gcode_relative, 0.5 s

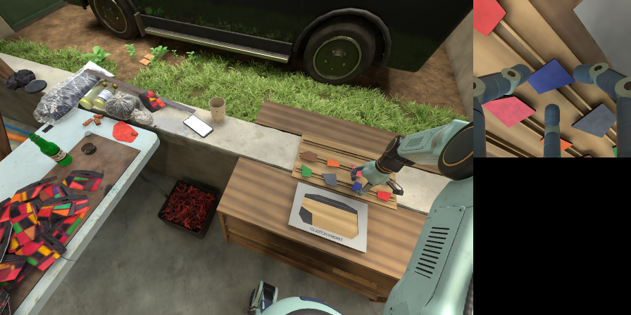R 562 -77 48, 0 1 -100, -38 93 1, 51, tips 0 -34 147, 29 17 147, -29 17 147. Base. Camera 33 239 808, 49 22 -84, 42 -91 0

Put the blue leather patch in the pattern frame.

G91 G1 X1.9 Y-0.8 Z-6.3 A0.0 B-0.1 C-0.2 S51.0
